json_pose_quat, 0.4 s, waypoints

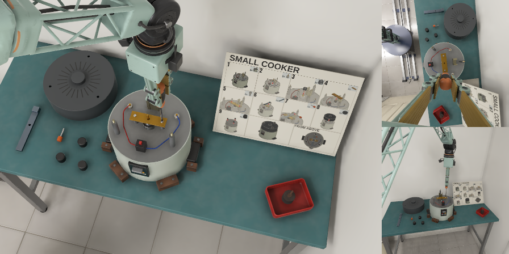R 727 -461 1121, 2 2 -100, 97 -24 1, 31. Base. Camera 168 -679 2141, 43 10 -90, 24 -97 0
{"arm": {"position": [0.727, -0.461, 1.121], "rotation": [0.001, -0.788, -0.616, -0.011], "gripper": 0.031}, "base": [0.000, 0.000, 0.000]}

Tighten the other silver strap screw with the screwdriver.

{"arm": {"position": [0.725, -0.460, 1.113], "rotation": [0.000, -0.870, -0.493, -0.013], "gripper": 0.000}}
